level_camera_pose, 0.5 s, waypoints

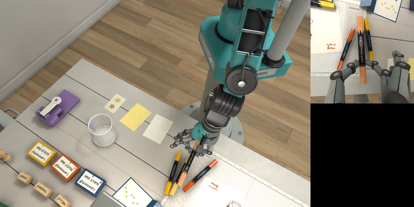R 115 792 347, -28 93 -22, -89 -17 42, 11, tips 0 -13 121, 19 69 120, 0 12 123, -19 69 120. Camera 1647, -1 83 56, 100 1 0
R529698337472593478411483542011t500500500i500500500m500500500r500500500

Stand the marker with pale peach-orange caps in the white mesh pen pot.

R515683341469595495405470509000t500505498i500498502m500491497r500498502
